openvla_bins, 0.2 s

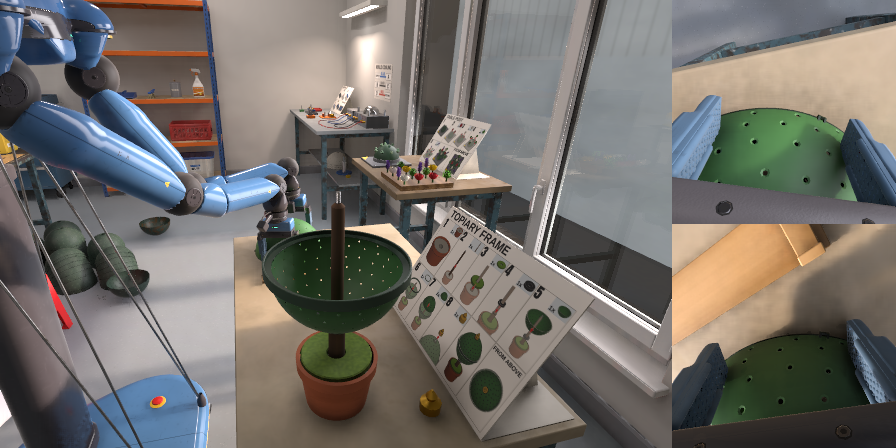R -172 104 1201, 5 95 31, -99 0 14, 94. L -147 13 1401, 7 89 44, 99 -1 -15, 94. Base. Camera 595, 1 -92 -39

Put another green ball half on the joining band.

128 117 123 128 128 128 255 128 116 123 128 128 128 255 128 128 128
